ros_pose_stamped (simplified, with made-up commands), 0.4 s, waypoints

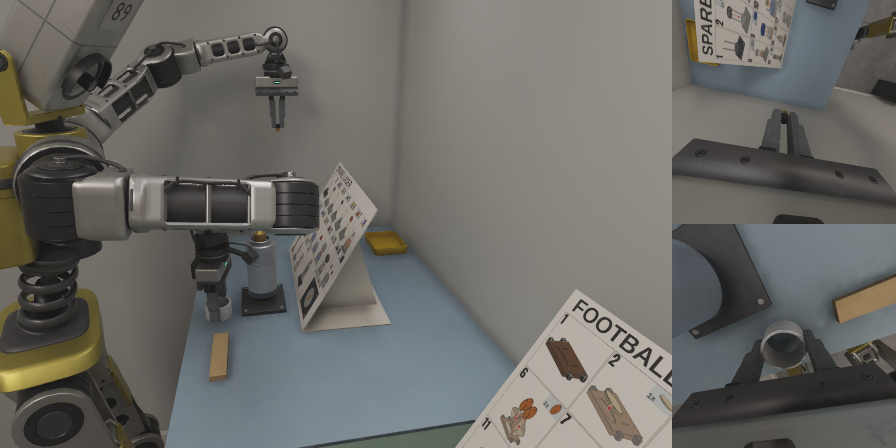R 277 -22 887, 0 0 -100, -48 -87 0, 53. L 549 262 1233, 0 0 -100, -94 33 0, 10. Base. Camera 87 -863 1397, 47 81 -35, 87 -50 1
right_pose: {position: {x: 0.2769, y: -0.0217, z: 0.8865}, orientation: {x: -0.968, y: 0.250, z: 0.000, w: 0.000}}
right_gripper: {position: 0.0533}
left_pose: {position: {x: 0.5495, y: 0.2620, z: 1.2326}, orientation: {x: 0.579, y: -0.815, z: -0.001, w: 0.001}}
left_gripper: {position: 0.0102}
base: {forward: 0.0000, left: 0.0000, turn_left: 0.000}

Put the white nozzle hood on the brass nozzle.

right_pose: {position: {x: 0.3048, y: -0.0167, z: 1.0477}, orientation: {x: -0.996, y: 0.086, z: -0.001, w: 0.002}}
right_gripper: {position: 0.0433}
left_pose: {position: {x: 0.5491, y: 0.2621, z: 1.2326}, orientation: {x: 0.579, y: -0.815, z: -0.001, w: 0.000}}
left_gripper: {position: 0.0000}
